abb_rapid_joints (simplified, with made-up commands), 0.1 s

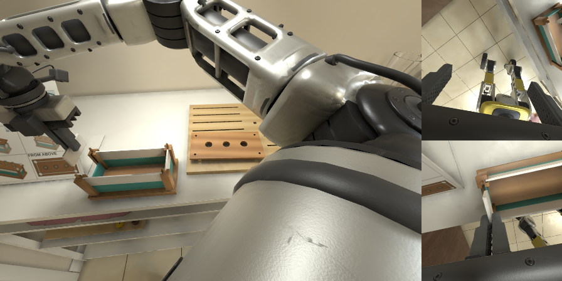R joints 103 12 -106 72 -73 82 100, 509 -35 1032, -1 0 -100, -69 -73 1, 4. L joints 145 40 -112 101 132 -98 56, 366 171 1254, 0 0 -100, 0 -100 0, 110. Torso joints 462. Base. Head -49 48. Camera 92 -59 1334, 44 -51 -74, -76 -65 0
T_ROB_R: MoveAbsJ [103.2,11.8,-106.4,71.8,-72.7,81.7,100.1], v10, fine, tool0;
T_ROB_R: g_MoveTo 3.7;
T_ROB_L: MoveAbsJ [144.7,39.7,-112.0,101.0,132.4,-98.2,56.2], v10, fine, tool0;
T_ROB_L: g_MoveTo 110.0;
Set_torso [462.3];
Set_base [0.0,0.0,0.0];
Set_head [-49.2,48.1];

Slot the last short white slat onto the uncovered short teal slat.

T_ROB_R: MoveAbsJ [101.0,10.2,-107.5,70.0,-74.3,79.5,101.0], v200, fine, tool0;
T_ROB_R: g_MoveTo 0.0;
